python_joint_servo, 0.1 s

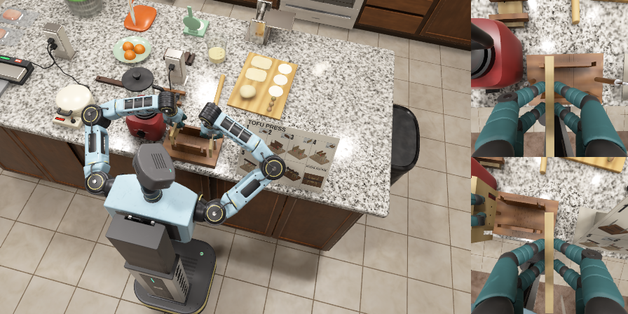R joints 119 44 -77 112 -71 105 -27, 403 -130 279, 25 5 -97, 17 -98 0, 6, tips 18 -11 130, 19 11 130, -19 11 130, -19 -11 130. L joints 108 27 -81 100 -85 100 -18, 466 54 210, 26 -1 -97, -3 -100 0, 6, tips 19 11 131, 19 -11 130, -19 -10 130, -19 11 130. Torso joints 684. Base. Camera -426 -375 1576, 49 8 -87, 23 -97 4
right.servo_j([2.073, 0.761, -1.338, 1.948, -1.234, 1.825, -0.479])
right.gripper.move(0.006)
right.move_thumb(0.018, -0.011, 0.130)
right.move_index(0.019, 0.011, 0.130)
right.move_middle(-0.019, 0.011, 0.130)
right.move_ring(-0.019, -0.011, 0.130)
left.servo_j([1.885, 0.472, -1.408, 1.752, -1.491, 1.737, -0.306])
left.gripper.move(0.006)
left.move_thumb(0.019, 0.011, 0.131)
left.move_index(0.019, -0.011, 0.130)
left.move_middle(-0.019, -0.010, 0.130)
left.move_ring(-0.019, 0.011, 0.130)
torso.move(0.684)
base.move(0.000, 0.000, 0.000)

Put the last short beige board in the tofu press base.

right.servo_j([2.073, 0.762, -1.338, 1.949, -1.233, 1.826, -0.478])
right.gripper.move(0.000)
right.move_thumb(0.018, 0.007, 0.121)
right.move_index(0.019, -0.017, 0.113)
right.move_middle(-0.019, -0.019, 0.110)
right.move_ring(-0.019, 0.018, 0.111)
left.servo_j([1.842, 0.488, -1.441, 1.729, -1.547, 1.690, -0.341])
left.gripper.move(0.000)
left.move_thumb(0.019, -0.003, 0.125)
left.move_index(0.020, 0.014, 0.116)
left.move_middle(-0.018, 0.018, 0.112)
left.move_ring(-0.018, -0.016, 0.114)
